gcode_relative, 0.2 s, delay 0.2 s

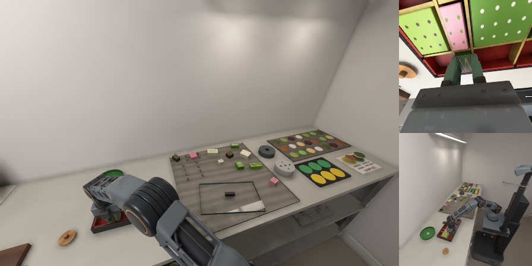R 500 379 45, 1 0 -100, -4 -100 0, 24. Base. Head -18 31. Camera 26 139 691, 81 -27 -51, -31 -95 0

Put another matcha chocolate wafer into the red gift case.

G91 G1 X0.0 Y0.0 Z0.0 A0.0 B0.0 C0.0 S39.0
